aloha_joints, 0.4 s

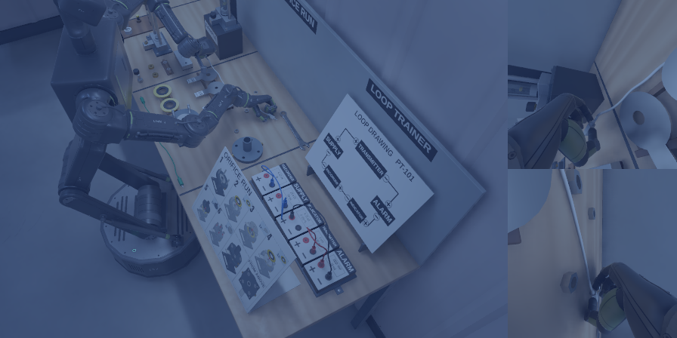R joints 58 -8 -92 52 -2 -60 34, 610 76 0, 53 -50 -68, 72 69 6, 4, tips 16 33 105, 19 60 105, 7 44 71, -10 40 63, -21 40 57. L joints 62 71 -99 124 20 -99 84, 351 429 50, -22 50 -84, -87 -48 -5, 2, tips 16 -35 105, 19 -58 106, 7 -45 62, -11 -43 55, -22 -42 51. Torso joints 459. Base. Camera 412 -1055 1294, 6 56 -82, 99 -11 -1
[1.088, 1.237, -1.720, 2.169, 0.357, -1.723, 1.459, 0.02, 0.016, -0.035, 0.105, 0.019, -0.058, 0.106, 0.007, -0.045, 0.062, -0.011, -0.043, 0.055, -0.022, -0.042, 0.051, 1.006, -0.148, -1.598, 0.906, -0.034, -1.041, 0.596, 0.04, 0.016, 0.033, 0.105, 0.019, 0.060, 0.105, 0.007, 0.044, 0.071, -0.010, 0.040, 0.063, -0.021, 0.040, 0.057, 0.459, 0.000, 0.000, 0.000]

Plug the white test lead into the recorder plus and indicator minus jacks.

[1.089, 1.236, -1.719, 2.166, 0.358, -1.722, 1.458, 0.00, 0.016, -0.040, 0.103, 0.020, -0.052, 0.103, 0.007, -0.045, 0.062, -0.010, -0.043, 0.055, -0.022, -0.042, 0.051, 0.998, -0.151, -1.603, 0.891, -0.033, -1.033, 0.599, 0.00, 0.019, 0.048, 0.098, 0.021, 0.045, 0.098, 0.007, 0.044, 0.067, -0.010, 0.040, 0.059, -0.021, 0.040, 0.054, 0.459, 0.000, 0.000, 0.000]
